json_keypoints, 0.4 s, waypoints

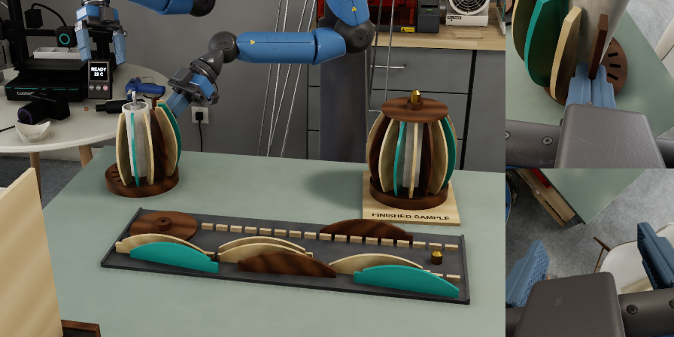R 548 23 1072, 3 53 -85, 85 43 31, 94. L 458 271 989, 76 35 -55, 42 -91 0, 5. Base. Camera 755 1780 1593, -28 -85 -43, -94 33 -2
{"right": {"points": [544.5, -40.7, 1173.1, 500.2, -1.4, 1054.2, 596.8, 48.0, 1089.2]}, "left": {"points": [367.3, 229.2, 1055.3, 463.5, 260.1, 989.4, 453.0, 282.8, 989.4]}, "base": [0.0, 0.0, 0.000]}

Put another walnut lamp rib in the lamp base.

{"right": {"points": [544.8, -40.8, 1173.2, 500.5, -1.6, 1054.3, 597.1, 47.8, 1089.2]}, "left": {"points": [364.7, 234.5, 1054.6, 461.3, 263.8, 989.0, 453.7, 282.4, 989.1]}, "base": [-0.1, -0.1, 0.000]}
